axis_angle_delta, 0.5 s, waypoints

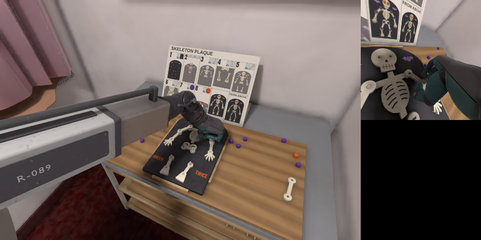R 731 7 804, -3 2 -100, 82 -57 -4, 4, tips 17 30 104, 18 65 105, 7 33 82, -9 31 76, -18 32 68. Base. Camera 297 -323 1382, 49 57 -66, 72 -69 -6

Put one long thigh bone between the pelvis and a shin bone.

position: 0.1 -2.3 2.1; rotation: -0.02 -0.04 -1.00 3.3; gripper: 0.4; thumb: 0.0 0.0 0.0; index: 0.0 0.0 0.0; middle: 0.0 0.1 0.4; ring: 0.0 0.0 0.1; little: 0.0 0.1 0.2
base: 0.0 0.0 0.0
